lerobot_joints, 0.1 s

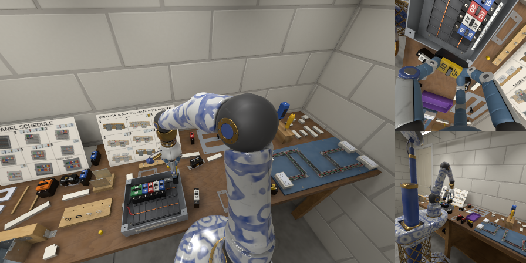R joints 6 17 30 112 -10 54 30, 438 135 1053, -1 0 -100, 100 -2 -1, 27, tips 0 -49 148, 5 5 145, -7 5 145. Torso joints 593. Base. Camera 21 130 1624, 72 -18 -67, -25 -97 0
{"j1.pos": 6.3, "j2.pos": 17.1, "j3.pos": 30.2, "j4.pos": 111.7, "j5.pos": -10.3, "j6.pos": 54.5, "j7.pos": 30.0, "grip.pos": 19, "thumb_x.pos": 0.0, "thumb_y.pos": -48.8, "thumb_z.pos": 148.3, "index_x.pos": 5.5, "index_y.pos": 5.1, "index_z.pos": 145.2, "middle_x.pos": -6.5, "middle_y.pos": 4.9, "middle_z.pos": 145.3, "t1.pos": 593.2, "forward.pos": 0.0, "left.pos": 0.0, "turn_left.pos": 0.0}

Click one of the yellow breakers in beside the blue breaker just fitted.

{"j1.pos": 4.5, "j2.pos": 19.7, "j3.pos": 32.7, "j4.pos": 110.8, "j5.pos": -12.5, "j6.pos": 53.3, "j7.pos": 33.9, "grip.pos": 9, "thumb_x.pos": 0.0, "thumb_y.pos": -19.5, "thumb_z.pos": 142.1, "index_x.pos": -4.5, "index_y.pos": -13.6, "index_z.pos": 134.0, "middle_x.pos": 3.4, "middle_y.pos": -13.8, "middle_z.pos": 134.2, "t1.pos": 593.1, "forward.pos": 0.0, "left.pos": 0.0, "turn_left.pos": 0.0}
